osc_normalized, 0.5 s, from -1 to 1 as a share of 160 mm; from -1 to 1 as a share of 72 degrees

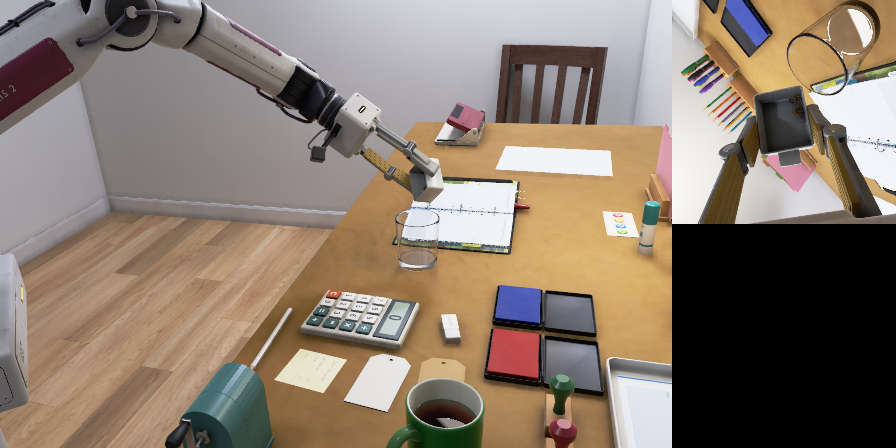R 812 35 165, 58 -56 -59, -8 68 -73, 52. Camera 256 -791 519, 39 83 -41, 89 -45 -6

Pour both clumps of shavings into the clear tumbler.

[0.006, -0.011, -0.006, 0.014, -0.016, -0.010, 0.33]
